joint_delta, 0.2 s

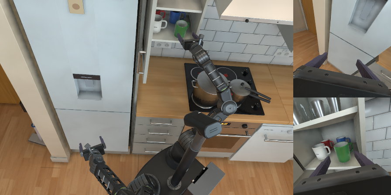R joints -71 -39 -39 87 81 -64 37, 494 -569 1436, 82 -53 -22, -54 -84 0, 90. L joints -15 -29 -28 142 18 19 121, 458 239 1075, 74 -34 -57, -37 -93 7, 110. Torso joints 540. Camera -149 543 2419, 37 -47 -80, -70 -71 9

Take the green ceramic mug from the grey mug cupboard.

R470512449464518520481500
